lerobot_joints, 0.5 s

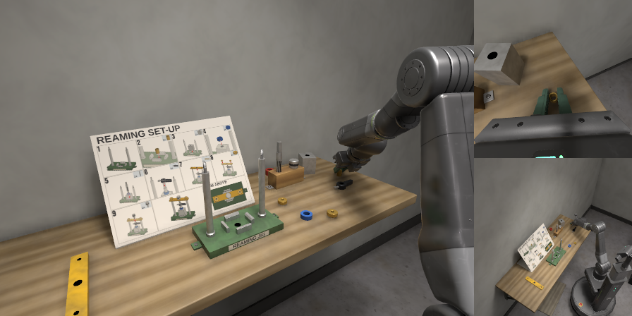R joints -16 35 79 15 23 -20, 708 149 27, 63 29 -72, 42 -91 0, 16. Torso joints 257. Base. Camera -289 275 435, 90 26 -35, 26 -96 -4
{"j1.pos": -16.4, "j2.pos": 35.5, "j3.pos": 78.7, "j4.pos": 15.2, "j5.pos": 23.0, "j6.pos": -20.0, "grip.pos": 15, "t1.pos": 257.4, "forward.pos": 0.0, "left.pos": 0.0, "turn_left.pos": 0.0}

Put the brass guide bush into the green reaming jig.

{"j1.pos": -18.9, "j2.pos": 30.3, "j3.pos": 80.3, "j4.pos": 10.7, "j5.pos": 26.0, "j6.pos": -14.3, "grip.pos": 0, "t1.pos": 257.4, "forward.pos": 0.1, "left.pos": 0.0, "turn_left.pos": 0.0}
